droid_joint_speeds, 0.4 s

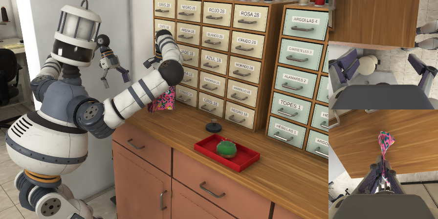R joints 151 31 81 88 -57 -94 72, 429 -108 986, 3 13 -99, -23 -96 -14, 4. L joints 126 59 104 104 -63 -91 -35, 410 196 931, 4 -42 -91, -100 -9 0, 120. Torso joints 368. Camera -454 -1087 1462, 62 67 -40, 73 -68 0

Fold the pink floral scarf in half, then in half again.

[-0.07, -0.14, 0.07, -0.16, -0.01, -0.17, -0.86, 0.96, 0.00, 0.00, 0.00, 0.00, 0.00, 0.00, 0.00, 0.00, 0.000]
